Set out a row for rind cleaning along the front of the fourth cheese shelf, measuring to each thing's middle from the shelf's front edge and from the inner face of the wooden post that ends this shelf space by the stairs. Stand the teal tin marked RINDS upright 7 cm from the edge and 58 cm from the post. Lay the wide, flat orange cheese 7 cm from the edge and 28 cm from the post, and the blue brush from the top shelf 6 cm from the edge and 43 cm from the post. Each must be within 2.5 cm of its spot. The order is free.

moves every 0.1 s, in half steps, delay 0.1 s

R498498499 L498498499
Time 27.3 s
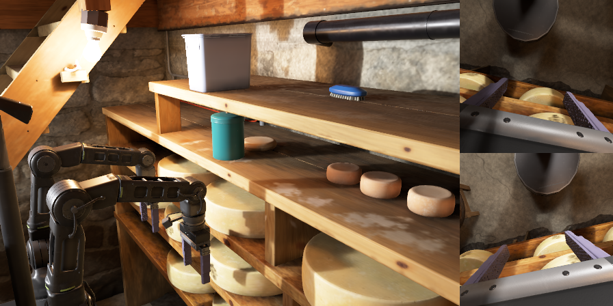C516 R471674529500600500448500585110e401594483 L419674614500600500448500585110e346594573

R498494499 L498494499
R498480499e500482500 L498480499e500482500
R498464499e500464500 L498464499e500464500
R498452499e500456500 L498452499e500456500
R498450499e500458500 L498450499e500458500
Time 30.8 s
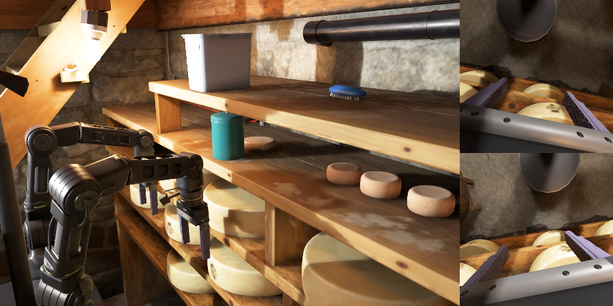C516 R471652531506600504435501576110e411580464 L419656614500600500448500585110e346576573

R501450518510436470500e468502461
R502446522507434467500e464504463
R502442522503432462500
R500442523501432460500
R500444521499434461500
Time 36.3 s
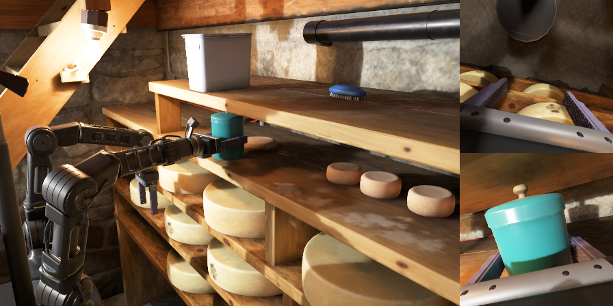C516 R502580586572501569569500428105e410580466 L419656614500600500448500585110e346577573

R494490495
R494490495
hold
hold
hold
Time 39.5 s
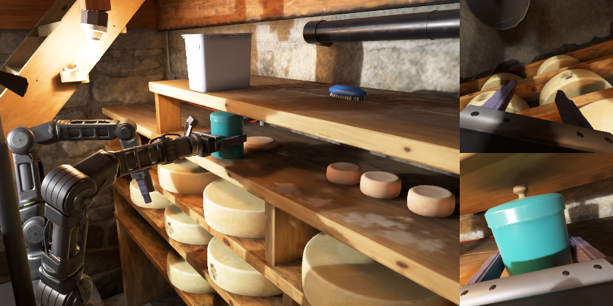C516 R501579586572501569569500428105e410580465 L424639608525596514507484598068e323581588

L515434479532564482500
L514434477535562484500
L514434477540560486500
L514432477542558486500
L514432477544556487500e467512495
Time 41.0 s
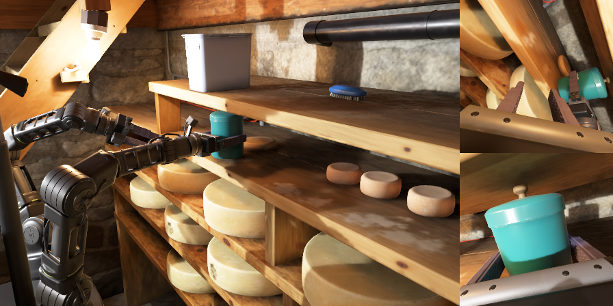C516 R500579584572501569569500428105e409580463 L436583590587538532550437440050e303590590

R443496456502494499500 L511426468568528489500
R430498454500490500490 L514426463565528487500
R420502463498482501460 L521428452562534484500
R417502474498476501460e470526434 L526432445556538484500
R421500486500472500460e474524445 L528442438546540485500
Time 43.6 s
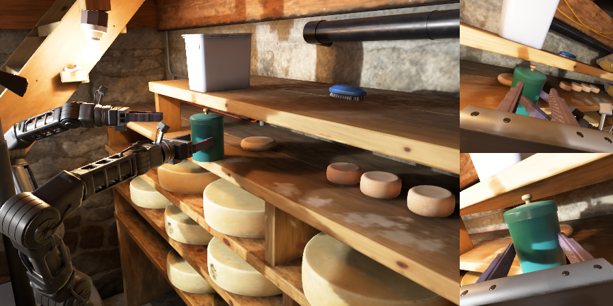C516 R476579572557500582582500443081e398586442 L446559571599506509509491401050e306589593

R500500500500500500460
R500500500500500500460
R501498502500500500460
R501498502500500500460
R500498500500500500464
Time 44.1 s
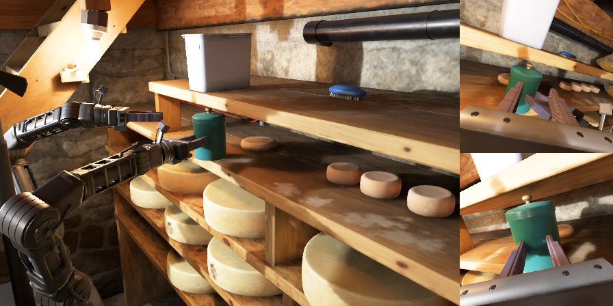C516 R475579572557500582582500443036e398587442 L446559571599506509509491401050e306589593

hold
hold
hold
hold
R498504499
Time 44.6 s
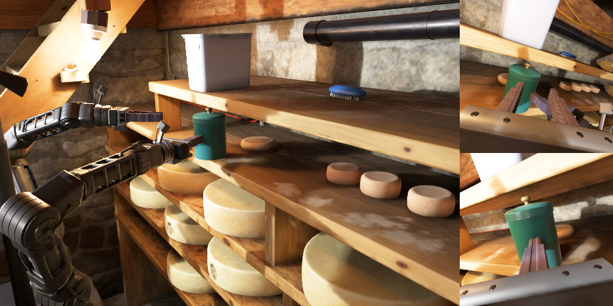C516 R475578572557500582582500443000e398586442 L446559571599506509509491401050e306589593

R493506498500500500540
R493506496500500500540
R492506494500500500540
R494504495500500500540
R498500499500500500540
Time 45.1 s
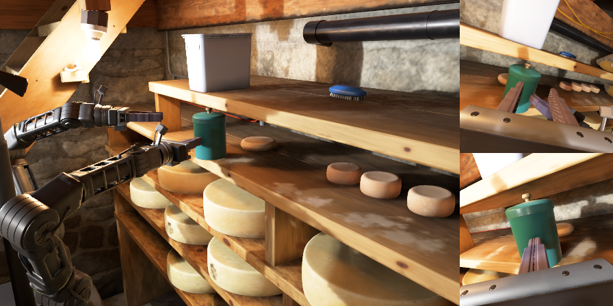C516 R474580571557500582582500443004e398587440 L446559571599506509509491401050e306589593

R500500500500500500540
R500500500500500500540
R500500500500500500540
R500498500500500500540
R500498500500500500540
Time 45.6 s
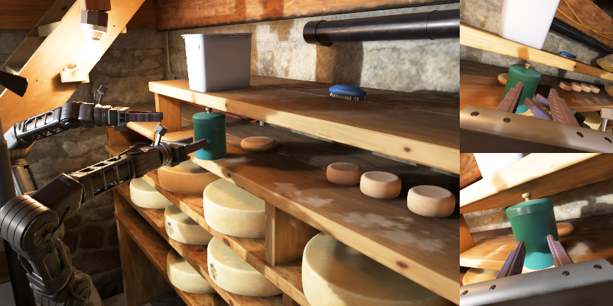C516 R474580571557500582582500443049e398588440 L446559571599506509509491401050e306589593

R500500500500500500540
R498500499500500500540
R498500499500500500534
hold
hold
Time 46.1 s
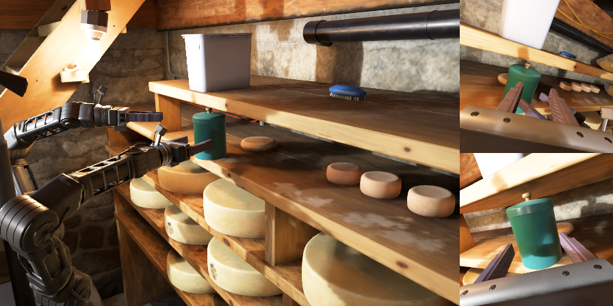C516 R474580571557500582582500443094e397588440 L446559571599506509509491401050e306589593

hold
hold
R500498500
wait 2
R514500521
R529498544
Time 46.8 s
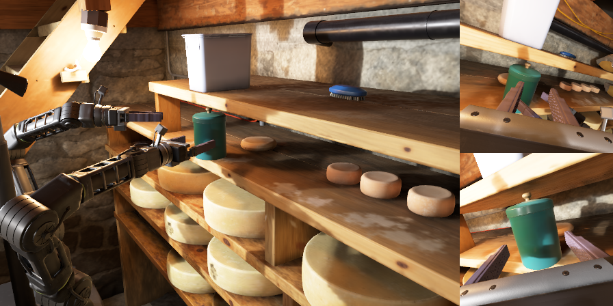C516 R474580572557500582582500443110e397587440 L446559571599506509509491401050e306589593

R532500553
R530498547
R526498540
R523498535
R521498529
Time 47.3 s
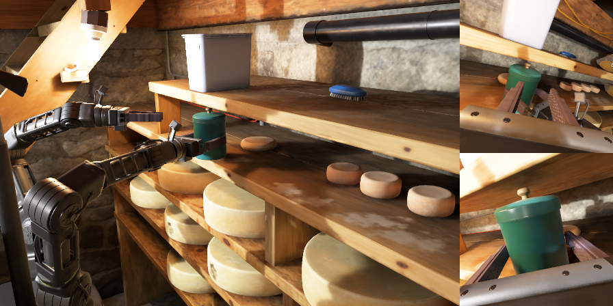C516 R484580586557500582582500443110e407582454 L446560571599506509509491401050e306589593

R517498524
R508498514
R501498504
hold
R499498498502500499460
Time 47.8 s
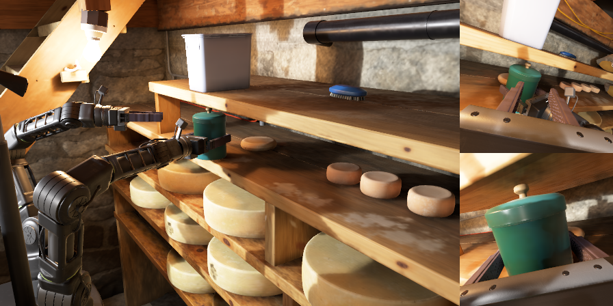C516 R486580589557500582582500443110e408581458 L446560571599506509509491401050e306589593

R499498498500500500460
R498500499500500500460
hold
R498500499500500500490
R498500499500500500490
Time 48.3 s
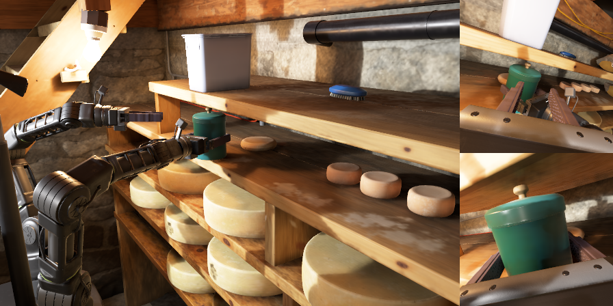C516 R486580589557500582582500443105e408581458 L446560571599506509509491401050e306589593

R498500499500500500490
R497496497
R497492497
R497490497
hold
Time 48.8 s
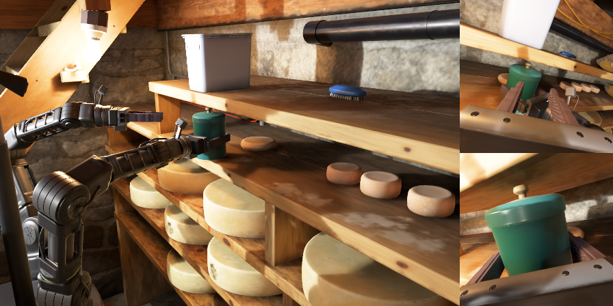C516 R486579589557500582582500443105e408581458 L446560571599506509509491401050e306589593

hold
hold
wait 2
R486498487500494500500 L508492485503500497500
R474498476500490500500 L519486472509500495500
R465498466500486500500 L522484467511500495500
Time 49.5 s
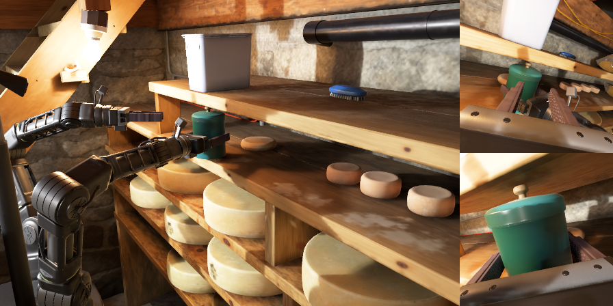C516 R484579587554500584584500446105e408582454 L447559569600505509509493401050e308587592

R458498462500482500500 L518484470508500493500
R453498460500480500500 L514486475507500494500
R453498462500482500500 L510490483505500496500
R460498464500484500500 L504494491
R464498469500484500500
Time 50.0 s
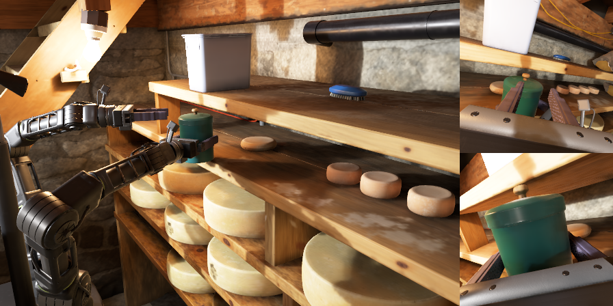C516 R473579577540500591591500460105e406589439 L452555563600500509509500400050e312585589

R469498474500486500500
R475498480500490500500
R481498485500492500500
R485498490
R490498495500498500500
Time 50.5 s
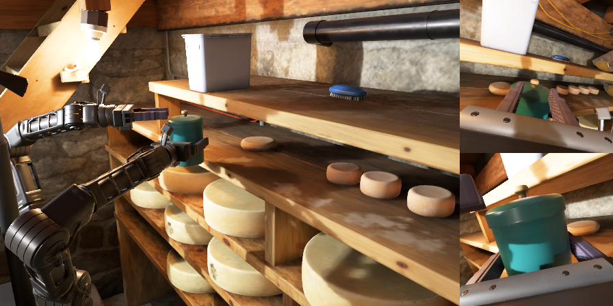C516 R466579571531499595595500469105e404593433 L452555562600500509509500400050e312585590

hold
R500498500
hold
hold
hold
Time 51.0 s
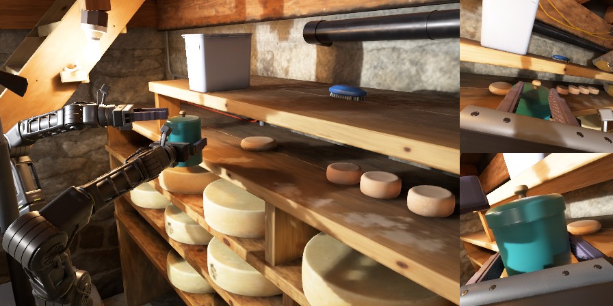C516 R466579570530500595595500470105e404593433 L452555562600500509509500400050e312585590

hold
L496498501
R498498501
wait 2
R498498501
L511500501
L532500503
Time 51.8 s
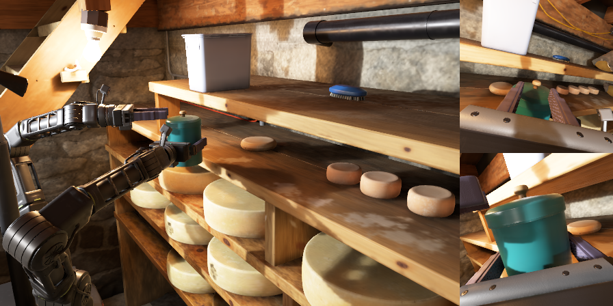C516 R465579570530500595595500470105e404593433 L453555563600500509509500400050e313585589

L549500504
L553500503
L545500504
L534500503
L520498503
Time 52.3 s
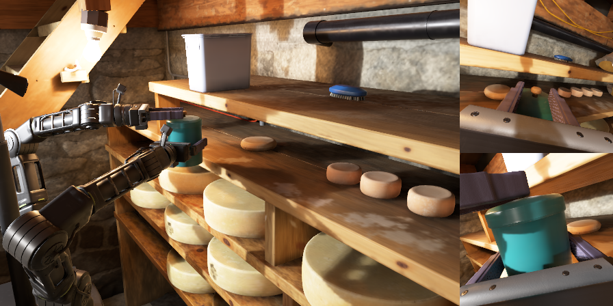C516 R466579570530500595595500470105e404593433 L465555564600500509509500400050e323581587

L507498502
hold
hold
L498500499500498500497
hold
hold
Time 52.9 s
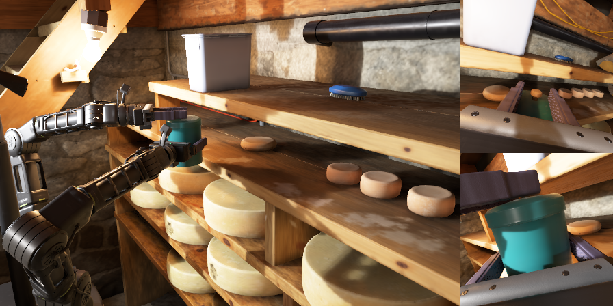C516 R466579570530500595595500470105e404593433 L467555564599500510510500401050e324580587

L496498501500502500497
hold
L498500501500500500497
hold
L498500499500500500497
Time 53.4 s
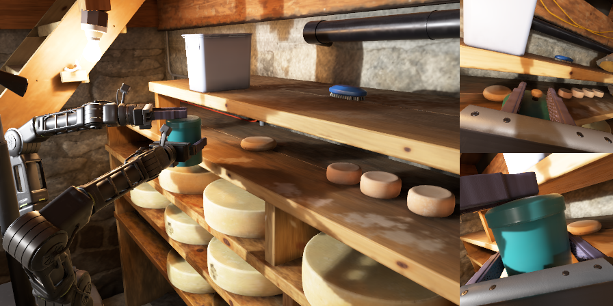C516 R466579570530500595595500470105e404593433 L467555564600500509509500400042e324581587

hold
L498498501500500500497
hold
L498500499500500500497
hold
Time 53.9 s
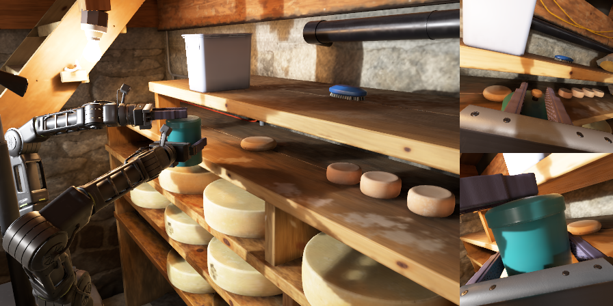C516 R466579570530499595595500470105e404593433 L467555564600500510510500400033e324581587

R498498501 L496500501500500500497
hold
L498498501500500500497
L498498501
L498500501500500500497
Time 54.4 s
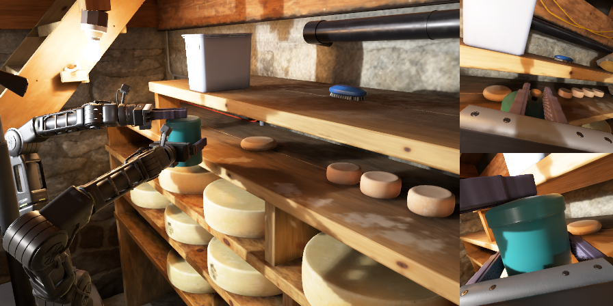C516 R466579570530500595595500470105e404593433 L467555564600500509509500400027e324581587

hold
L498500501500500500497
hold
L498498499500500500497
hold
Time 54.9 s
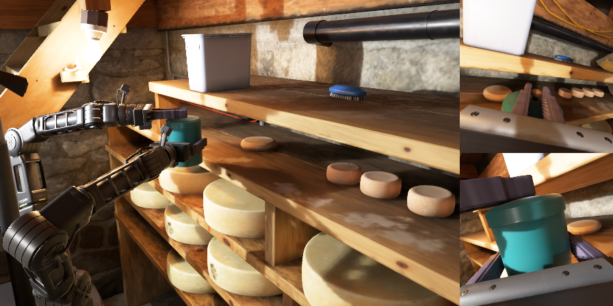C516 R466579570530500595595500470105e404593433 L467555564600500509509500400021e324581587

L498500499499500498497
L498498501499500498497
L498492501
L498486501
L498480501500500500497
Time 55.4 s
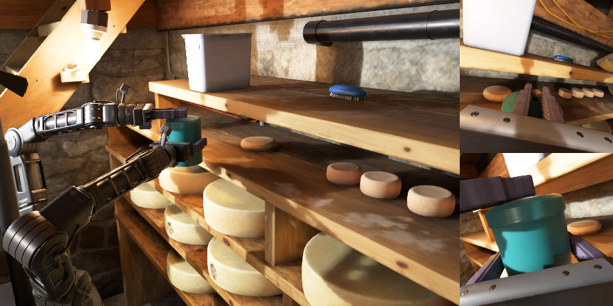C516 R466579570530500595595500470105e404593433 L467554564600500509509500400021e324580587

L498476499
L498476499
L496482501499500498500
L496490501
hold
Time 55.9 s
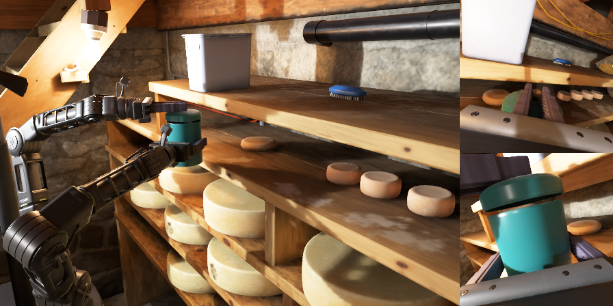C516 R466579570530500595595500470105e404593433 L467550564600500510510500400020e325580586

hold
hold
R533498492500514500500 L488498510500496500500
R568498484500528500500 L478496519500490500500
R584498480500534500500 L470496527500486500500
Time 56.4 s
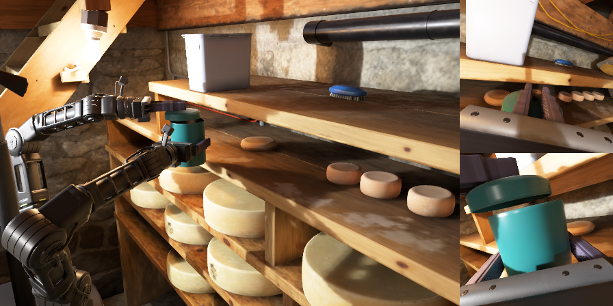C516 R473579569540500592592500460105e402591435 L465549566599500513513500401020e324580587

R589498478500536500500 L469496530500484500500
R593498475500538500500 L469496528500484500500
R593500475500538500500 L472496525500486500500
R593500475500538500500 L475498522500488500500
R591498476500538500500 L480498518500490500500
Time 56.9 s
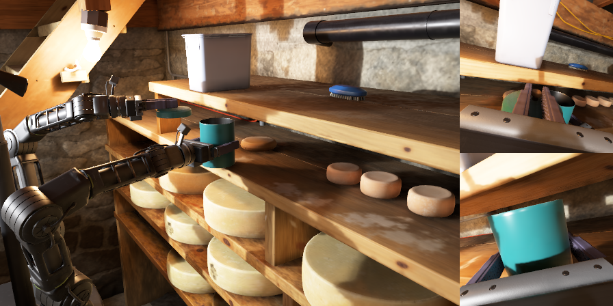C516 R496579563566500575575500434105e398585445 L458549572597500525525500403020e321581587

R586498475500536500500 L484496515500492500500
R576498476500532500500 L488496510500494500500
R553502482499524498500 L493498504
R530506489499514498510
hold
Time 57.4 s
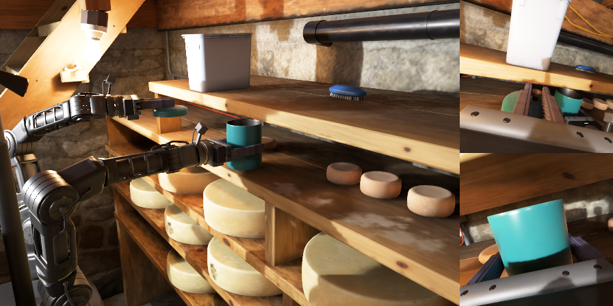C516 R516580558584500554554500416105e403580457 L455548575595500530530500405020e319582587

R501500498500502500500
R499500498500502500500
hold
hold
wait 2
R495484497496500507500
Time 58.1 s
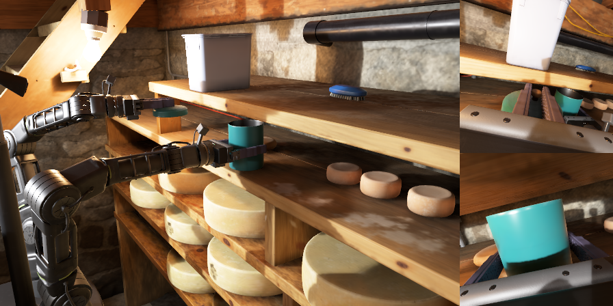C516 R517580557585500552552500415110e404580458 L455548575595500530530500405020e319582587

R492468494493500512500
R488460493492500515500
R488456493489500518500e513502500
R486450494487500520500
R482456497487498520500
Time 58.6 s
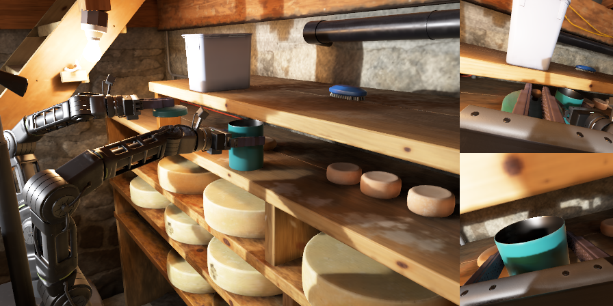C516 R516571556585515551552500414110e405580458 L455548575595500530530500405020e319582587

R484464496489498518500
R489476497493500510500
R496490499
R498496501500500500500
R498498501500500500460
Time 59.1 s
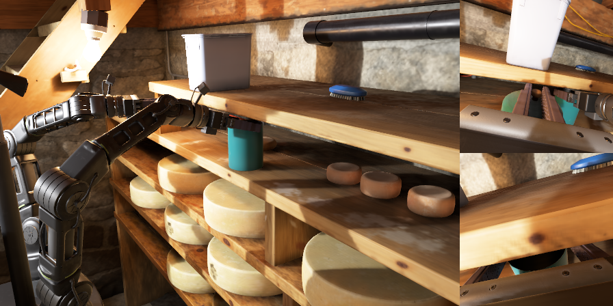C516 R513564555582527550552500414110e407580462 L455548575595500530530500405020e319582587

R498500499500500500460
R498500499500500500460
R498498499
hold
R498498501500500500460
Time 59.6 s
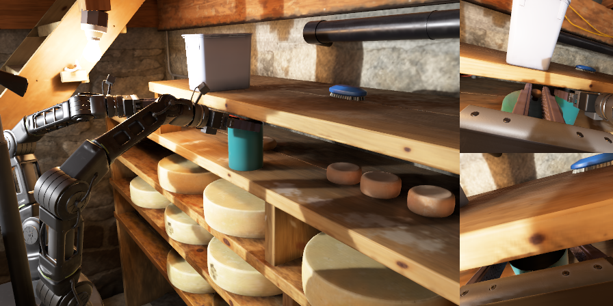C516 R513564555582528550552500414105e407580462 L455548575595500530530500405020e319582587

R498498501502500499490
R494494495506500492490
R489486491513500480490
R490482493516500475500
R498484501516500475500
R522488517511500480500
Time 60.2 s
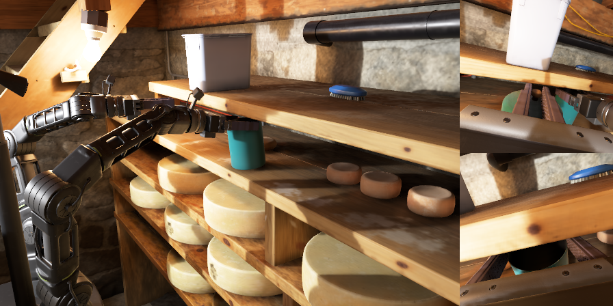C516 R512562554585511551552500414105e403580456 L455548575595500530530500405020e319582587

R547494532507498488500
R554500534504500493500
R543502525503500495500
R522500512
R507500504
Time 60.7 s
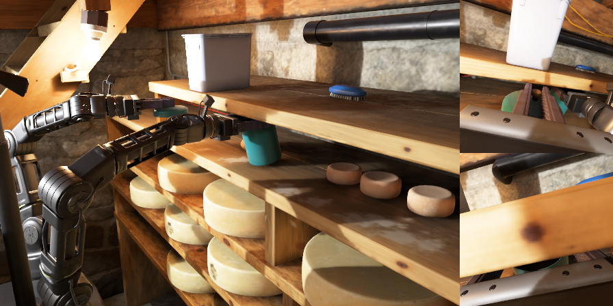C516 R523561561585501552552500415105e410580464 L455549575595500530530500405020e319582587

hold
hold
R500500500502500499509
hold
hold
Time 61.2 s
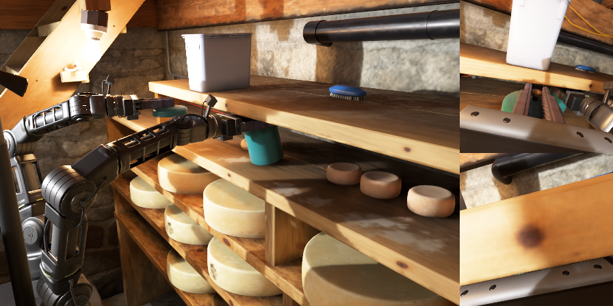C516 R523561561585500552552500415105e410580464 L455548575595500530530500405020e319582587

hold
hold
hold
hold
R490500495
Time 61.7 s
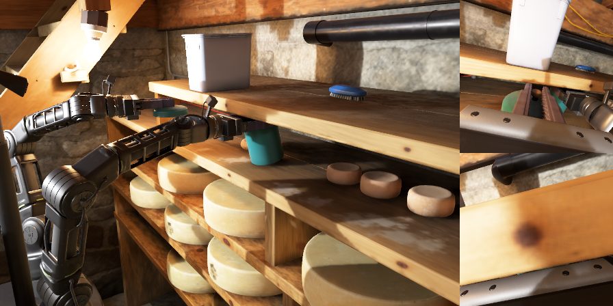C516 R524561561585500552552500415106e410580464 L455548575595500530530500405020e319582587

R480500489
R473502485
R472502483
R472502483
R470504484
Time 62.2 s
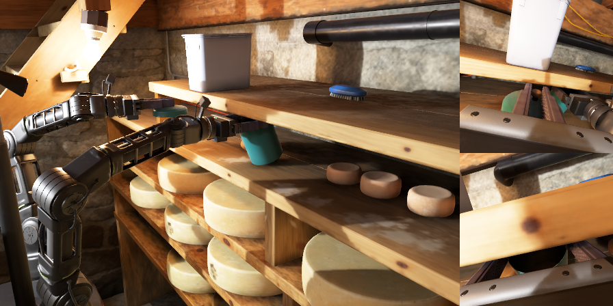C516 R519561558585500552552501415106e407580461 L455548575595500530530500405020e319582587

R470504484
R472504483
R472504483
R472504483
R472506483
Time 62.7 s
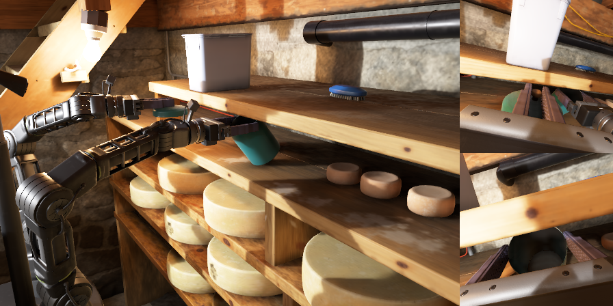C516 R510563553585500552552501415106e400581454 L455548575595500530530500405020e319582587

R473506485
R475508484
R475510486
R477510486
R480508489
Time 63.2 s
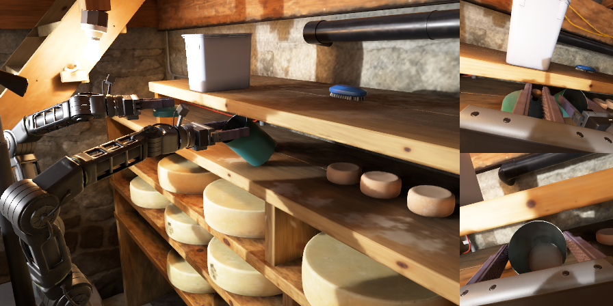C516 R504566549585500552552501415105e394583449 L455548575595500530530500405020e319582587

R488504493
hold
hold
hold
R498500501499502498490
hold
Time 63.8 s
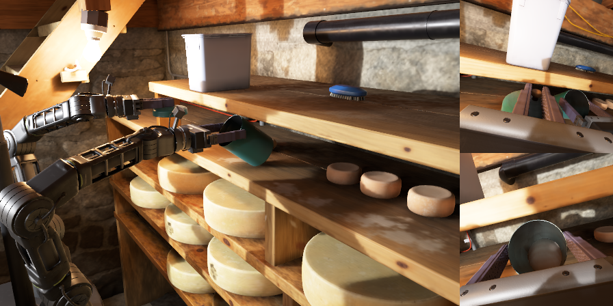C516 R502566548585500552552501415105e393583448 L455548575595500530530500405020e319582587

hold
hold
hold
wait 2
R500498500
R500496500
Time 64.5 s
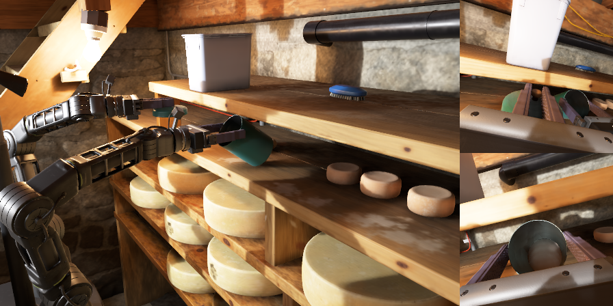C516 R502566548586499552552500414105e393583448 L455548575595500530530500405020e319582587

R500492500
R499488498500500500500
R498486499
hold
hold
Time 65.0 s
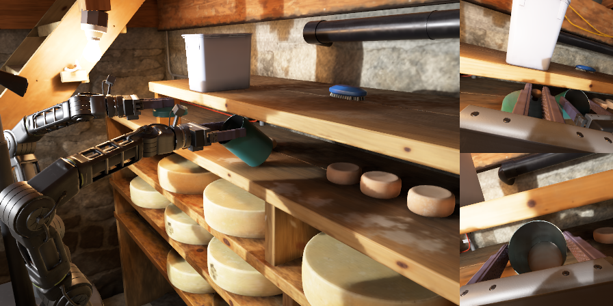C516 R503565548586501552552500414105e393583448 L455548575595500530530500405020e319582587

hold
hold
hold
R496494499
R496494499501500498500
R498496499
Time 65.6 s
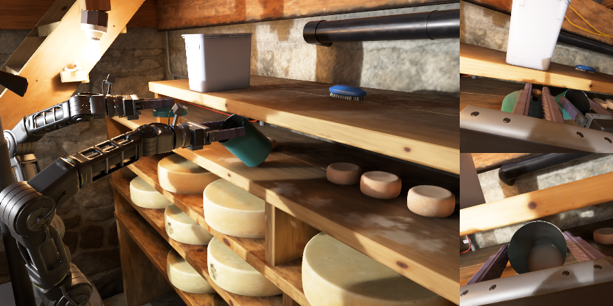C516 R502564548586500552552500414105e393583448 L455548575595500530530500405020e319582587

hold
hold
R483490490501500498500
R468484482503500495500
R463486480504500493500
